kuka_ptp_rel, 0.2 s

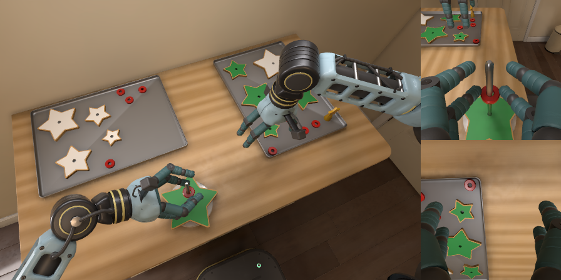R joints 108 35 -92 92 105 -97 -32, 485 -132 147, 0 0 -100, 0 100 0, 112, tips 19 -66 131, 19 66 131, -19 66 131, -19 -66 131. L joints 71 75 -68 120 -40 54 -151, 406 105 159, 0 -90 -44, -100 0 0, 36, tips 19 26 131, 19 -26 131, -19 -20 133, -19 19 133. Torso joints 620. Base. Camera 270 129 668, 41 -19 -89, -37 -93 4

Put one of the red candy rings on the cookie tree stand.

L: PTP_REL {A1 -4.46, A2 -0.33, A3 -1.59, A4 -0.71, A5 -0.94, A6 -2.37, A7 -4.96}
L: GRIP(35.6)
